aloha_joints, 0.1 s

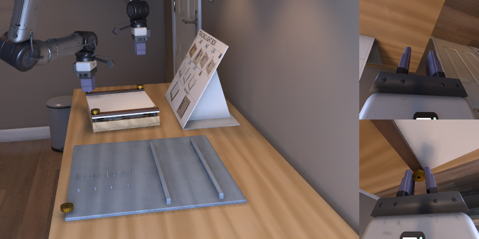R joints -23 -8 -56 99 -24 -92 67, 99 108 81, 0 0 -100, -25 -97 0, 26. L joints 68 70 -118 117 55 -52 -115, 318 376 160, 0 0 -100, -7 100 0, 36. Torso joints 641. Base. Camera 167 -1682 521, 14 94 -31, 99 -16 -3
[1.183, 1.227, -2.066, 2.036, 0.957, -0.904, -2.005, 0.38, -0.407, -0.133, -0.985, 1.729, -0.413, -1.598, 1.171, 0.28, 0.641, 0.000, 0.000, 0.000]

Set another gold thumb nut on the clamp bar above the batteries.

[1.184, 1.228, -2.066, 2.037, 0.957, -0.905, -2.006, 0.38, -0.419, -0.141, -0.972, 1.727, -0.425, -1.589, 1.256, 0.00, 0.640, 0.000, 0.000, 0.000]
